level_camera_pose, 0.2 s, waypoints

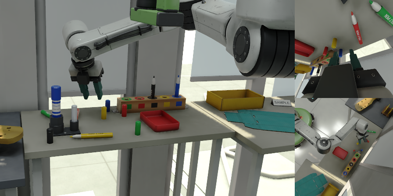R -158 338 1087, 17 90 40, -98 11 17, 36. Camera 420, 2 30 95, 100 -7 0
R460584522517590540402511517036

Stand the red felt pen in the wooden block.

R453588517505593537400505502036
